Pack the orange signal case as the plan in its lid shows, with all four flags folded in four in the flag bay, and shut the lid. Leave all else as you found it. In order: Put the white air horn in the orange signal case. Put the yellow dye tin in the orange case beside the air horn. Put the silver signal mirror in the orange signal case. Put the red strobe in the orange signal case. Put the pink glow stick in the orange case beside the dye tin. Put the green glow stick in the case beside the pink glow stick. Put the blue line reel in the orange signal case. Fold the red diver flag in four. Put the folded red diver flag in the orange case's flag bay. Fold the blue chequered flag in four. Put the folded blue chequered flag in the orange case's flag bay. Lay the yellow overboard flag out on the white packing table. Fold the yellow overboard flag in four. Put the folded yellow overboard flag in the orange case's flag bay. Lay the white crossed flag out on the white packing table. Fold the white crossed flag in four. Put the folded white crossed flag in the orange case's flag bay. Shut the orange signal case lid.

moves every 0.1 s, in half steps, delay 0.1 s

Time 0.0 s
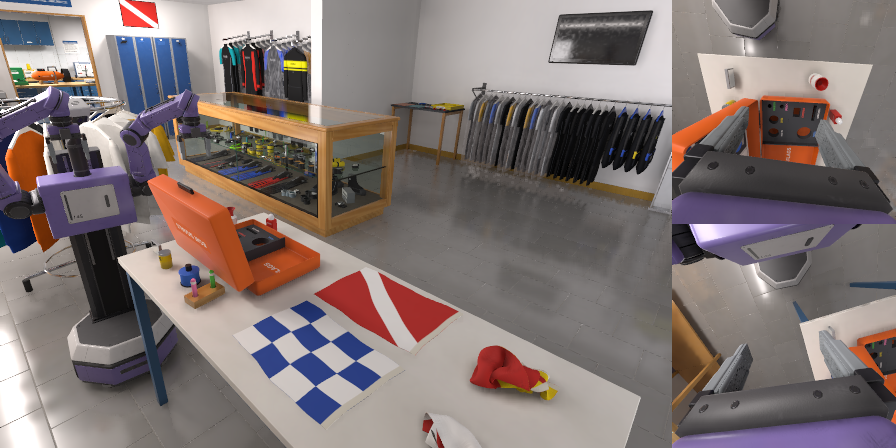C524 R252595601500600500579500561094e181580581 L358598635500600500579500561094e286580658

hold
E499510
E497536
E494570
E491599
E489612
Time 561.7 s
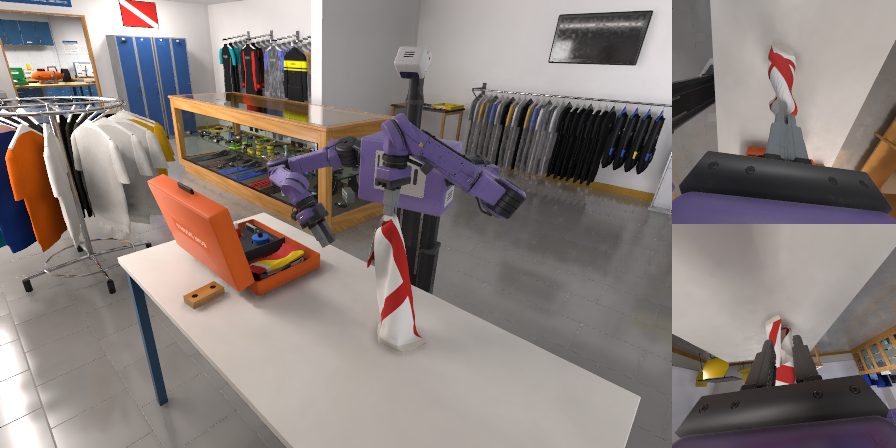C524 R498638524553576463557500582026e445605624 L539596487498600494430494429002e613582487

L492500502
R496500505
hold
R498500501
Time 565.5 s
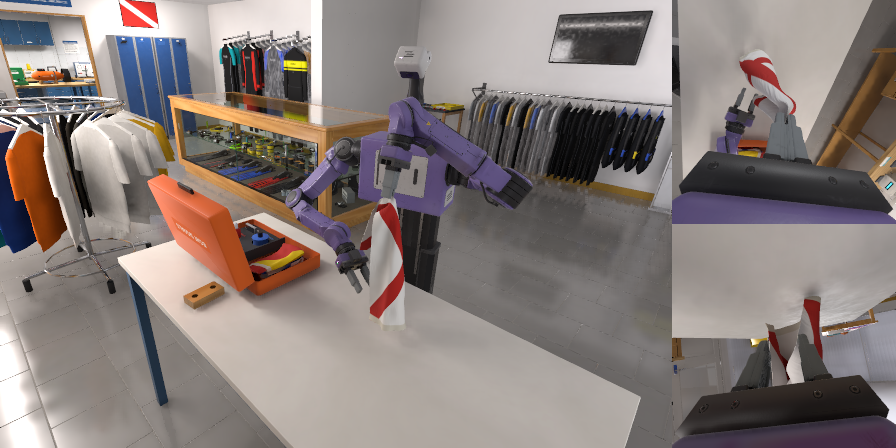C524 R529666502544550425586500551040e465638617 L537584488482595475442469425002e617575487

hold
hold
hold
hold
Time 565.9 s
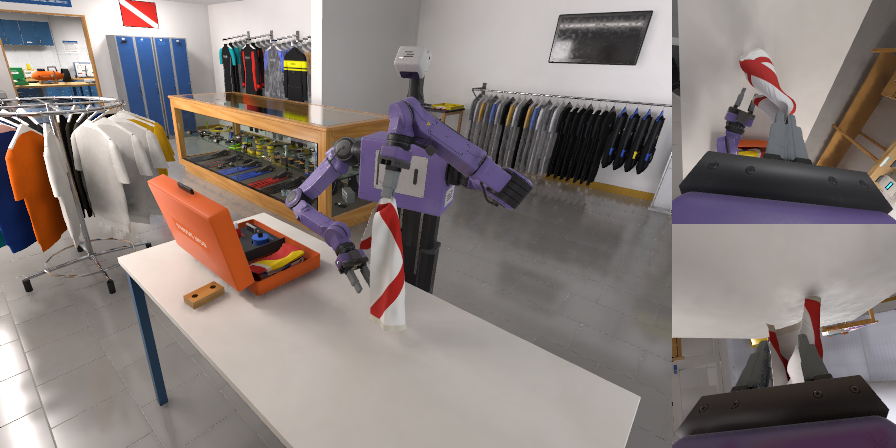C524 R529666502544550425586500551040e465638617 L537584488482595475442469425002e617575487

hold
hold
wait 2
R499502494500498500500
R496504486500498500497
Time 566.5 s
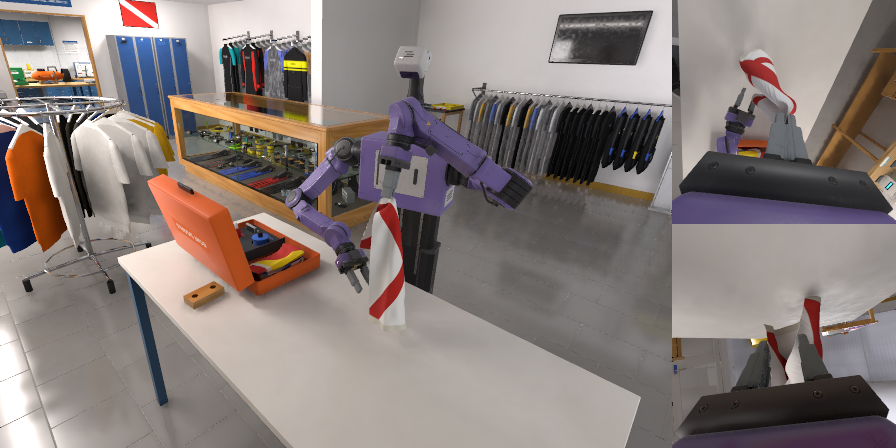C524 R529666502544550425586500551040e465638617 L537584488482595475442469425002e617575487

R494508474500494500500
R493512460499492498496
R490518448499490498500
R490520439499490498500
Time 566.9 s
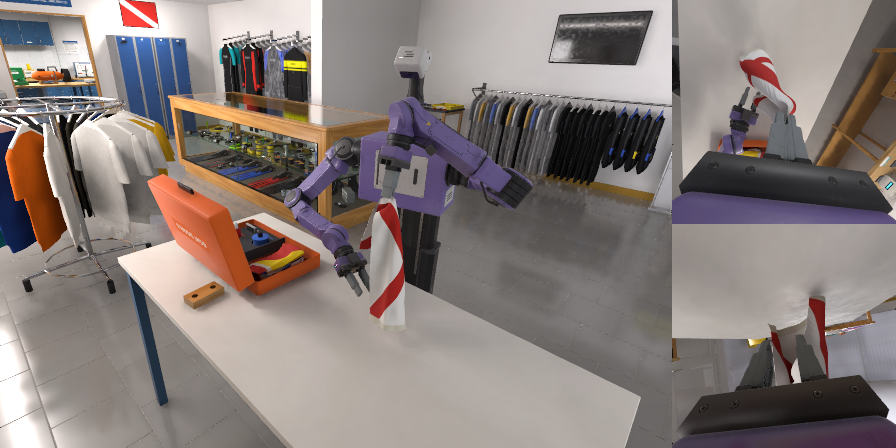C524 R528668498546550426585500553034e465637614 L537584488482595475442469425002e616575487

R495522436497492499500e507488438
R500522437498492501496e516494440
R511524443
R516526449
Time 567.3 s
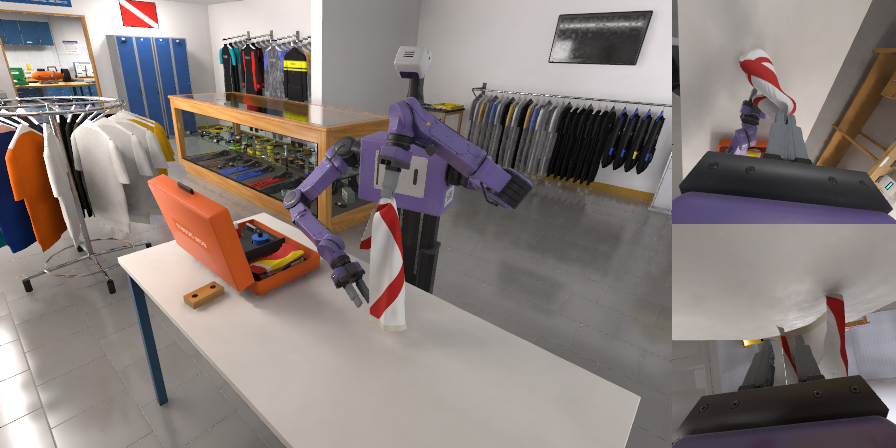C524 R527671488550549428582500557030e465634604 L536584488482595475442469425002e616575487

R522528455
R525526460500500500500
R524524465
R521520472
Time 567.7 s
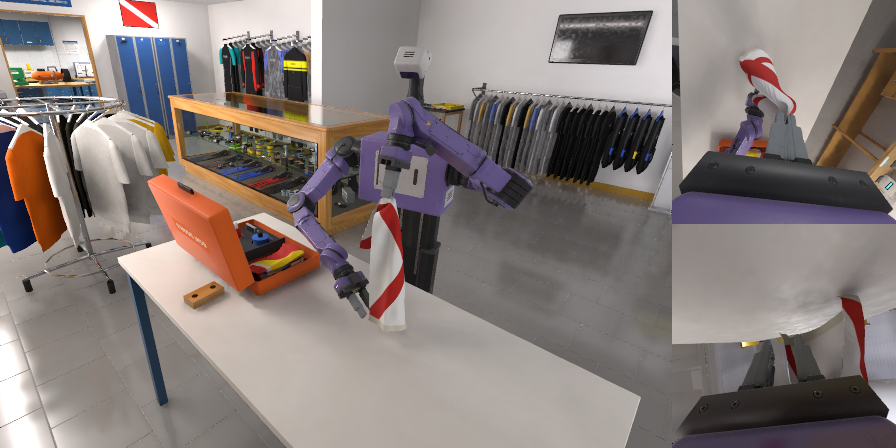C524 R531675481551549429581500558030e469635597 L537584488482595475442469425002e616575487

R516514479
R511510484
hold
hold
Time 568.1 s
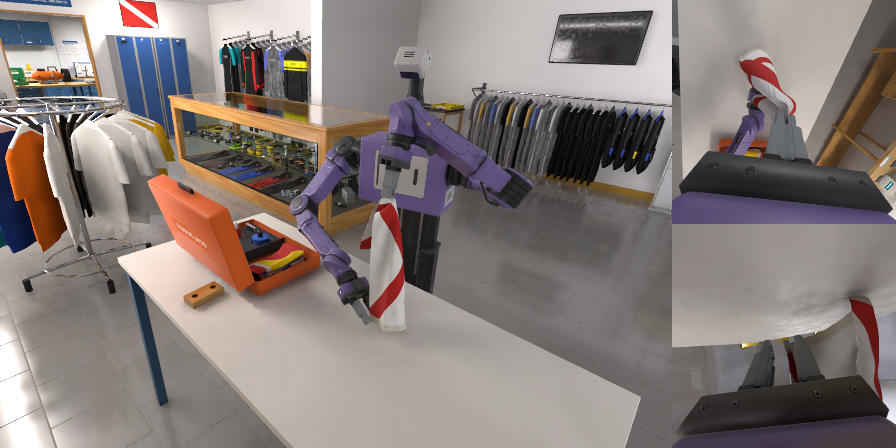C524 R533678477551549429581500558030e472635592 L537584488482595475442469425002e616575487

hold
R500500500500500500470
hold
hold
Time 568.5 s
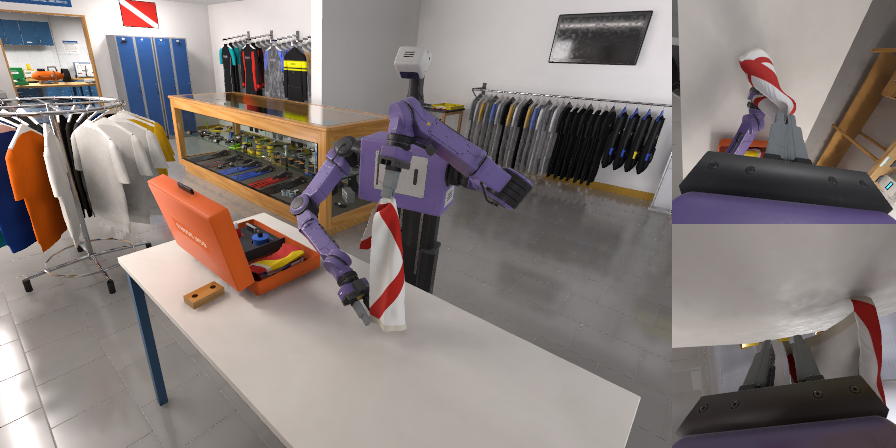C524 R533678477551549429581500558013e473635592 L537584488482595475442469425002e616575487

hold
hold
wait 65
R497494506 L505502497501500502500
R493488511501500502500 L509504492e513504499
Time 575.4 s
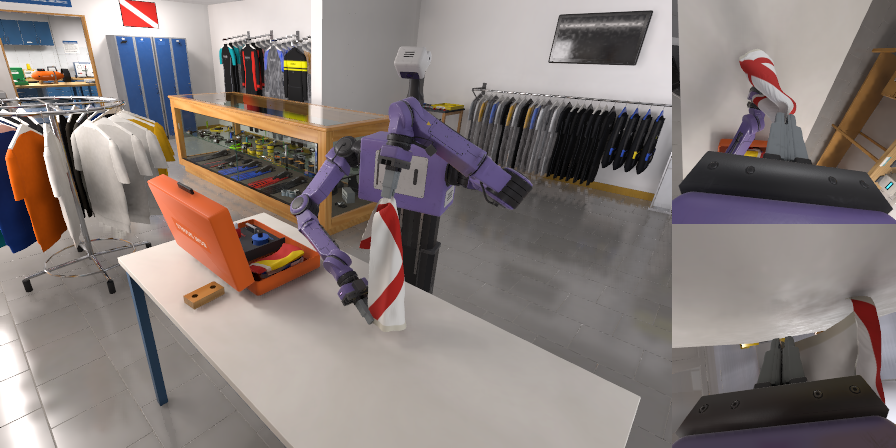C524 R533678477551549429581500558006e473635592 L537584488482595475442469425002e616575487

R485480522504500502500 L517510485505502504500e530506499
R480470530505500504500 L525514479509504504500e541510499
R473460541507498505500 L533520469512506505500e551514500
R468452549509498507500 L539522463515506505500e557520502
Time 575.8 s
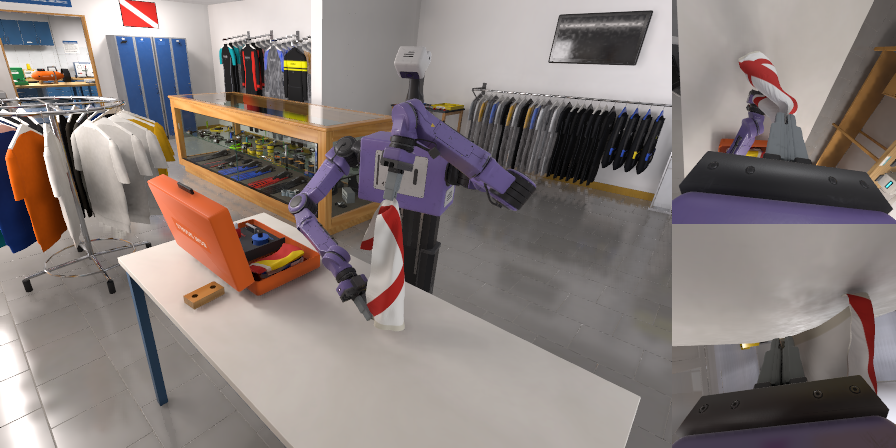C524 R531676479550550429582500558006e470634594 L538585486481595477442470424002e620576487

R464446553511498507500 L543524459516506507500e560520504
R463444556511498507500 L546524459517506509500e567518507
R463442556511498507500 L546526459517506509500e563516509
R463442556510498508500 L546528459517506509500
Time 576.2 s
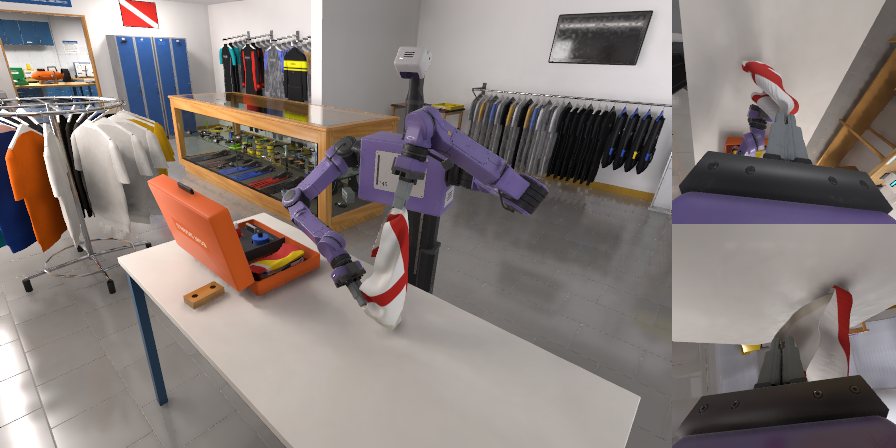C524 R526668487549555432581500558006e463631600 L544589480477596486440475424002e629579487

R465440555511498510500e459460533 L541534462517506509500
R468436551513496514500e462456527 L538540466518506510500
R470430548513496518500 L532552472520506511500e551530512
R473426546514496520500 L528562477521506513500
